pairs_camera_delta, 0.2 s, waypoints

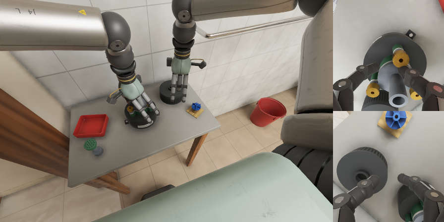R 59 -120 602, 1 61 79, -11 79 -61, 28, tips 0 -24 145, 23 102 129, 0 22 147, -23 102 129. L -131 -18 551, 0 61 79, -80 -48 37, 29, tips 0 24 145, 23 -102 129, 0 -22 146, -23 -102 129. Base. Camera 558, 0 -61 -80

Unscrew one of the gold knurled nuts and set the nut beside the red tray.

R: position x=-2 y=+0 z=-2 rotation rx=+0.1 ry=+0.0 rz=+0.0 thumb thumb_x=+0 thumb_y=+0 thumb_z=+0 index index_x=+0 index_y=+0 index_z=+0 middle middle_x=+0 middle_y=+0 middle_z=+0 ring ring_x=+0 ring_y=+0 ring_z=+0 | L: position x=-17 y=+6 z=-6 rotation rx=+0.1 ry=+0.1 rz=-0.3 grip=-1 thumb thumb_x=+0 thumb_y=-1 thumb_z=+0 index index_x=+0 index_y=-1 index_z=+0 middle middle_x=+0 middle_y=+0 middle_z=+0 ring ring_x=+0 ring_y=+0 ring_z=+0 | base forward=+0 left=+0 turn_left=+0.0
